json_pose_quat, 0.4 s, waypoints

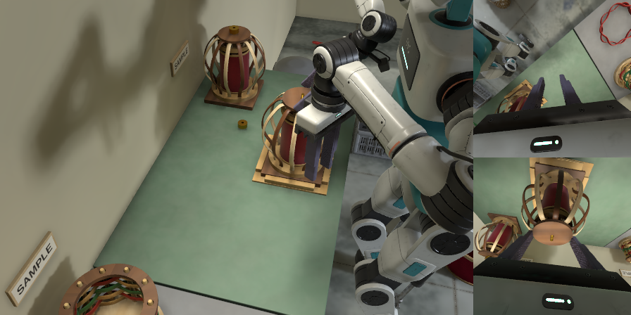R 374 0 247, 57 -9 -82, 15 99 0, 99. L 339 300 277, 0 0 -100, 62 78 0, 40. Base. Camera 412 1019 958, 10 -73 -68, -99 -13 -1
{"right": {"position": [0.374, 0.000, 0.247], "rotation": [0.299, 0.070, 0.951, -0.023], "gripper": 0.099}, "left": {"position": [0.339, 0.300, 0.277], "rotation": [0.000, -0.328, -0.945, 0.000], "gripper": 0.040}, "base": [0.000, 0.000, 0.000]}

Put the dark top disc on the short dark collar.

{"right": {"position": [0.374, 0.000, 0.246], "rotation": [0.297, 0.069, 0.952, -0.024], "gripper": 0.127}}
